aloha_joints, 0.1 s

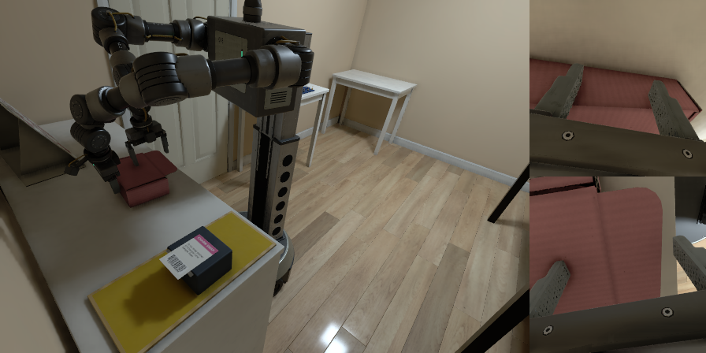R joints 96 4 -117 103 -63 5 87, 431 -53 886, -10 -2 -100, -98 -19 10, 110. L joints 90 1 -122 64 -46 24 -9, 585 7 857, -9 -28 -96, 18 -95 26, 70. Torso joints 767. Base. Camera 639 868 1407, -53 -64 -55, -80 59 9
[1.565, 0.013, -2.132, 1.115, -0.811, 0.418, -0.157, 0.64, 1.675, 0.068, -2.045, 1.803, -1.096, 0.095, 1.516, 1.00, 0.767, 0.000, 0.000, 0.000]

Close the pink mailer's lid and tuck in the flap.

[1.569, -0.025, -2.154, 1.086, -0.808, 0.458, -0.214, 0.64, 1.664, 0.073, -2.030, 1.789, -1.103, 0.103, 1.587, 1.00, 0.767, 0.000, 0.000, 0.000]
